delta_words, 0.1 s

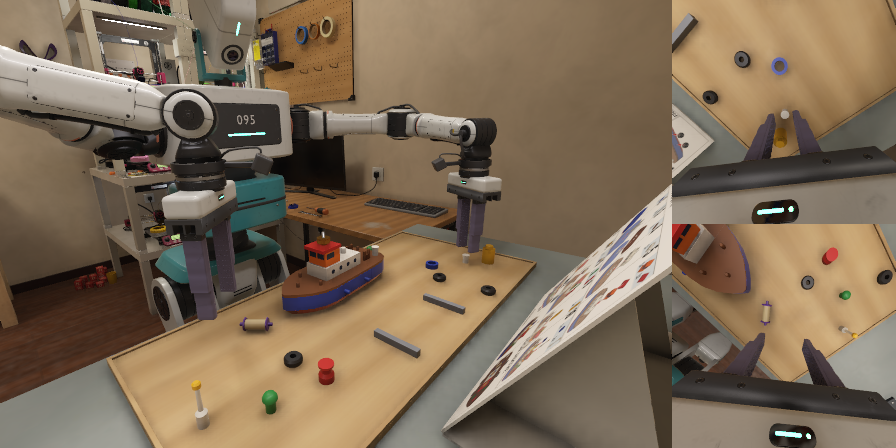R -185 242 446, 0 100 0, -5 0 -100, 70. L 307 285 747, 0 100 0, -27 0 96, 33. Base. Camera 1161, -1 29 96, 100 3 0

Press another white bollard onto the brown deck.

R right 0 L down 3 B500500500
